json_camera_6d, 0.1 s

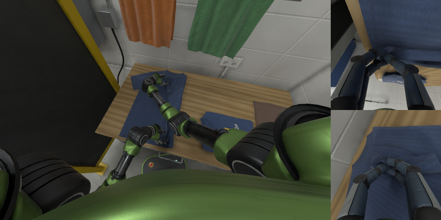R 11 -240 913, 65 -4 76, 23 96 -15, 0, tips 0 -4 145, 12 8 147, -12 9 146. L -3 190 706, 48 56 67, 24 -82 52, 0, tips 0 4 144, 12 -9 146, -12 1 143. Base. Head -8 62. Camera 1550, 0 -47 -88
{"right": {"position": [0.011, -0.240, 0.913], "rotation": [0.724, -0.269, -0.635, 0.229, 0.962, -0.146], "gripper": 0.000, "thumb": [0.000, -0.004, 0.145], "index": [0.012, 0.008, 0.147], "middle": [-0.012, 0.009, 0.146]}, "left": {"position": [-0.003, 0.190, 0.706], "rotation": [-0.843, 0.086, 0.531, 0.241, -0.822, 0.516], "gripper": 0.000, "thumb": [0.000, 0.004, 0.144], "index": [0.012, -0.009, 0.146], "middle": [-0.012, 0.001, 0.143]}, "base": [0.000, 0.000, 0.000], "head": [-0.138, 1.081]}

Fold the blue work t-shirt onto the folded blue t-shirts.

{"right": {"position": [0.022, -0.252, 0.883], "rotation": [0.746, -0.229, -0.626, 0.201, 0.973, -0.116], "gripper": 0.000, "thumb": [0.000, 0.027, 0.123], "index": [0.012, -0.018, 0.132], "middle": [-0.012, -0.017, 0.132]}, "left": {"position": [0.001, 0.185, 0.692], "rotation": [-0.850, 0.058, 0.523, 0.256, -0.823, 0.507], "gripper": 0.000, "thumb": [0.000, -0.025, 0.123], "index": [0.012, 0.017, 0.132], "middle": [-0.012, 0.016, 0.134]}, "base": [0.000, 0.000, 0.000], "head": [-0.140, 1.080]}
